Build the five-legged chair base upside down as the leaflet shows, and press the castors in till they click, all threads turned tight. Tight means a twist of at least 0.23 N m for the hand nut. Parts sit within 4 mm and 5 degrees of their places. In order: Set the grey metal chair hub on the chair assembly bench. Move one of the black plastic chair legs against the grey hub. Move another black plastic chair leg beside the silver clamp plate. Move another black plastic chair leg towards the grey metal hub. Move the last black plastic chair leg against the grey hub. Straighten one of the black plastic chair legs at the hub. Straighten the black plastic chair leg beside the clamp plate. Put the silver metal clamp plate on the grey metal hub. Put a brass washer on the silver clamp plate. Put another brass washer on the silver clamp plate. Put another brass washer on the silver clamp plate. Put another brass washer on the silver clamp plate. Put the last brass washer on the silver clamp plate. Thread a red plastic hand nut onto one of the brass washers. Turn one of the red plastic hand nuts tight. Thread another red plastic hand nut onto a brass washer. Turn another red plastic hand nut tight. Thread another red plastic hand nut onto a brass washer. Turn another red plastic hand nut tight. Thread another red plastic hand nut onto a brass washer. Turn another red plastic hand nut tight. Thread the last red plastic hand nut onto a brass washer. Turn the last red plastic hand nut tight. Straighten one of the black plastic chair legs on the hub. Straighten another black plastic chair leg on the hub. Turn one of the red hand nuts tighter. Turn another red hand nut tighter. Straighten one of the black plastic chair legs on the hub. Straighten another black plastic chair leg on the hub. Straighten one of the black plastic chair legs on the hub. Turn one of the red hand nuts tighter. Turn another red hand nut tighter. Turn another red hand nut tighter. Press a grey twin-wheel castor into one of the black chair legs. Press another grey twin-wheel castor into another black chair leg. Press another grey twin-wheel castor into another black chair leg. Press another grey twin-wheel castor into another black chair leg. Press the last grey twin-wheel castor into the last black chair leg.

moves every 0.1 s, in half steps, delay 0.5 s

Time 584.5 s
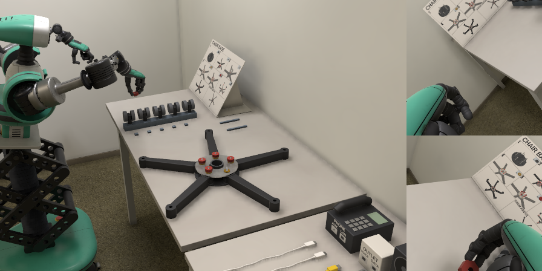C528 R417707752500600501568499574022t514526624i523563625m506563625r490543555l478542551e404645648 L337697829501600500401501489021t517478607i517428608m507456575r491460566l478461560e239671798

R519502425499428503500
R518502427499432503500
R515502441499444503500e501516497
R510502458499460503500e501504504
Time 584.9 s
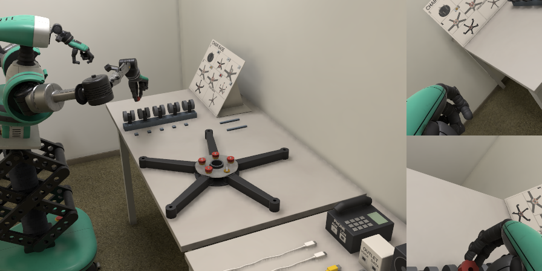C528 R421707733500600501513499599022t515526624i524562625m506563625r490543555l478542551e403654628 L337697830501600500401501489021t517478607i517428608m507456575r491460566l478461560e239672798

R505500479498478501500
Rt501515496i499493498m500492497
Rt501512497i499494498m500493497
hold
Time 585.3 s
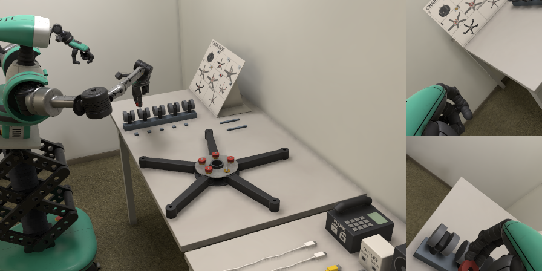C528 R424707720499600501469499595022t515526624i524562625m506563625r490543555l478542551e403663621 L337697830501600500401501489021t517478607i517428608m507456575r491460566l478461560e239672798

hold
hold
B501498500
B505493500
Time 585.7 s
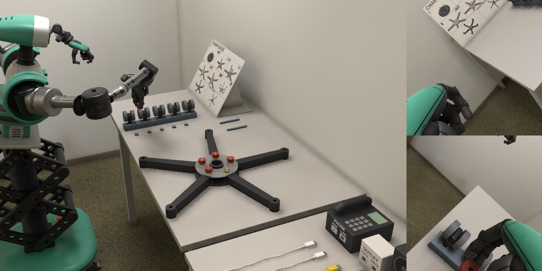C528 R426707714498600501451499587022t515526624i524562625m506563625r490543555l478542551e403663621 L337697830501600500401501489021t517478607i517428608m507456575r491460566l478461560e239671798

B512485500
B518477500
R507504495 B524469500
B529463500
B533457501
